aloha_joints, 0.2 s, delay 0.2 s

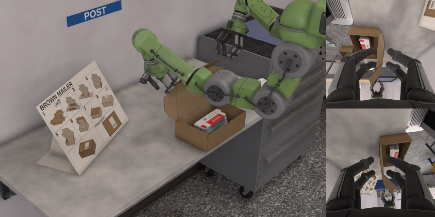R joints 14 30 50 29 148 152 -61, 617 -207 268, -3 50 -87, -100 6 7, 28, tips 19 -22 147, 18 22 147, -18 22 147, -18 -22 147. L joints 13 17 58 41 146 154 -60, 599 198 276, 7 -47 -88, 100 9 3, 28, tips 19 22 146, 18 -22 147, -18 -22 146, -18 22 146. Torso joints 831. Base. Camera -536 1404 1161, 59 -62 -51, -73 -69 0
[0.234, 0.302, 1.008, 0.718, 2.550, 2.688, -1.046, 0.22, 0.019, 0.022, 0.146, 0.018, -0.022, 0.147, -0.018, -0.022, 0.146, -0.018, 0.022, 0.146, 0.243, 0.517, 0.870, 0.507, 2.586, 2.648, -1.061, 0.22, 0.019, -0.022, 0.147, 0.018, 0.022, 0.147, -0.018, 0.022, 0.147, -0.018, -0.022, 0.147, 0.831, 0.000, 0.000, 0.000]

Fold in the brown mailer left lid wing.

[0.240, 0.482, 0.883, 0.559, 2.563, 2.687, -1.068, 0.22, 0.019, 0.021, 0.146, 0.018, -0.022, 0.146, -0.018, -0.022, 0.146, -0.018, 0.023, 0.146, 0.245, 0.509, 0.880, 0.508, 2.584, 2.655, -1.066, 0.22, 0.019, -0.022, 0.147, 0.018, 0.022, 0.147, -0.018, 0.022, 0.147, -0.018, -0.022, 0.147, 0.831, 0.000, 0.000, 0.000]
